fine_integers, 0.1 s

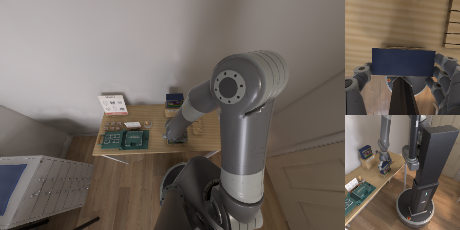R 205 355 132, 15 8 -99, 67 -74 4, 125, tips 0 -73 177, 30 75 179, 0 75 178, -30 66 179. Base. Head 40 61. Camera -9 200 937, 37 31 -87, 64 -77 0
20526,35514,13228,-29008,-11247,-2577,12463,0,-7332,17715,3034,7469,17864,0,7461,17820,-3034,6650,17921,0,0,0,6995,10643

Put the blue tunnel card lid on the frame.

20505,35253,12914,-29008,-11246,-2581,10935,0,-6332,17839,3034,6806,17978,0,6566,17947,-3034,6689,17931,-20,0,4,6991,10639
